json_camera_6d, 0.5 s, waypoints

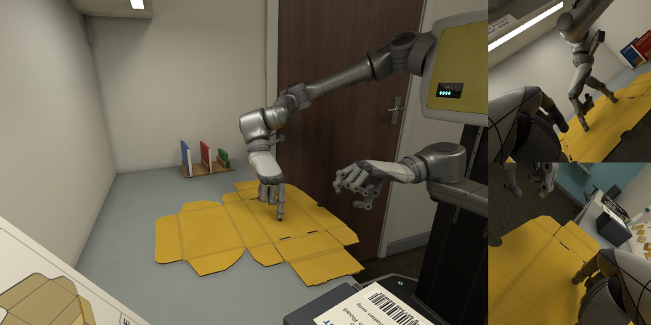R 72 117 667, -2 95 30, 30 29 -91, 70, tips 9 -9 132, 16 108 135, 6 47 80, -11 43 71. L 253 91 607, -59 78 20, 81 56 18, 26, tips 15 -21 122, 17 -80 124, 7 -47 80, -11 -43 71. Base. Camera 343, -2 -95 -32
{"right": {"position": [0.072, 0.117, 0.667], "rotation": [0.954, -0.066, 0.291, 0.297, 0.290, -0.910], "gripper": 0.070, "thumb": [0.009, -0.009, 0.132], "index": [0.016, 0.108, 0.135], "middle": [0.006, 0.047, 0.080], "ring": [-0.011, 0.043, 0.071]}, "left": {"position": [0.253, 0.091, 0.607], "rotation": [-0.024, -0.270, 0.963, 0.806, 0.564, 0.178], "gripper": 0.026, "thumb": [0.015, -0.021, 0.122], "index": [0.017, -0.080, 0.124], "middle": [0.007, -0.047, 0.080], "ring": [-0.011, -0.043, 0.071]}, "base": [0.000, 0.000, 0.000]}

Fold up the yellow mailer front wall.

{"right": {"position": [0.077, 0.129, 0.674], "rotation": [0.953, -0.085, 0.291, 0.303, 0.291, -0.908], "gripper": 0.055, "thumb": [0.010, -0.006, 0.133], "index": [0.021, 0.098, 0.138], "middle": [0.006, 0.047, 0.080], "ring": [-0.011, 0.043, 0.071]}, "left": {"position": [0.233, 0.133, 0.620], "rotation": [-0.015, -0.271, 0.963, 0.807, 0.565, 0.171], "gripper": 0.026, "thumb": [0.015, -0.022, 0.123], "index": [0.016, -0.080, 0.124], "middle": [0.007, -0.047, 0.079], "ring": [-0.011, -0.043, 0.071]}, "base": [0.000, 0.000, 0.001]}
